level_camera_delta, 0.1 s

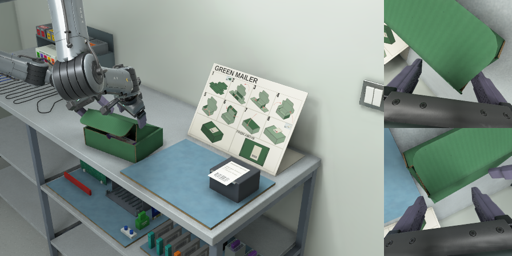R -203 685 1391, 0 82 57, -75 -38 54, 86. L -338 732 1499, 58 79 19, -80 53 27, 94. Base. Camera 1701, 0 47 89, 100 -1 0

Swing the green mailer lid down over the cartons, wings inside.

R481485483500475489468 L501504502486510506501 B500500500
